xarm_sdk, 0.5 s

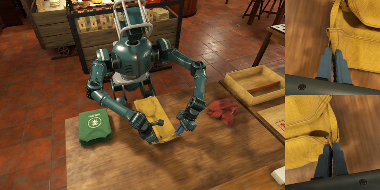R 613 -55 864, 4 44 -90, 100 -1 4, 5. L 613 71 864, 5 -44 -90, -100 0 -5, 6. Base. Camera 1102 -277 1691, -70 22 -68, 32 95 -2
right.set_servo_cartesian([613.2, -54.8, 864.0, 177.5, -26.1, 90.4])
right.set_gripper_position(36)
left.set_servo_cartesian([613.1, 71.3, 864.2, -176.5, -26.1, -91.6])
left.set_gripper_position(46)
base.move(0.0, 0.0, 0.0)

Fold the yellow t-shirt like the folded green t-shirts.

right.set_servo_cartesian([586.5, -54.7, 905.2, 172.5, -26.0, 92.6])
right.set_gripper_position(38)
left.set_servo_cartesian([586.2, 71.8, 904.8, -172.0, -25.9, -93.5])
left.set_gripper_position(42)
base.move(0.1, 0.0, 0.0)
